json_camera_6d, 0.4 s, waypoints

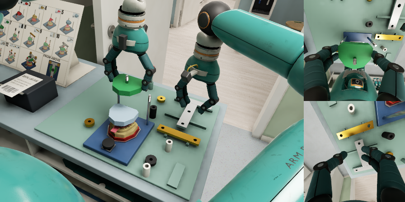R 117 10 604, -8 80 59, -77 -43 48, 34, tips 0 -26 145, 12 25 147, -12 25 147. L -62 -56 571, -11 79 61, 90 33 -27, 76, tips 0 49 145, 12 -44 146, -12 -45 147. Base. Camera 467, 8 -80 -60
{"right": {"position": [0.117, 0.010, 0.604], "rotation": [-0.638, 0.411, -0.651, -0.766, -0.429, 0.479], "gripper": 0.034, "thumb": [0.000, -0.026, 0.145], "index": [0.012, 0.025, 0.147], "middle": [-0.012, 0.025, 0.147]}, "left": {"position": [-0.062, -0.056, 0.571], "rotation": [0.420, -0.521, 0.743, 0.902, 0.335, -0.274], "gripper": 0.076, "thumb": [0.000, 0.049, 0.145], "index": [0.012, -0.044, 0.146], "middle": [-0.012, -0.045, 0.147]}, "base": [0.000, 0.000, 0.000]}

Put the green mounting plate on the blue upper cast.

{"right": {"position": [0.117, 0.010, 0.604], "rotation": [-0.635, 0.413, -0.653, -0.768, -0.429, 0.476], "gripper": 0.034, "thumb": [0.000, -0.027, 0.145], "index": [0.012, 0.025, 0.147], "middle": [-0.012, 0.025, 0.147]}, "left": {"position": [-0.074, 0.002, 0.565], "rotation": [0.416, -0.520, 0.746, 0.902, 0.338, -0.268], "gripper": 0.062, "thumb": [0.000, 0.030, 0.144], "index": [0.012, -0.029, 0.145], "middle": [-0.012, -0.030, 0.145]}, "base": [-0.001, 0.000, 0.000]}
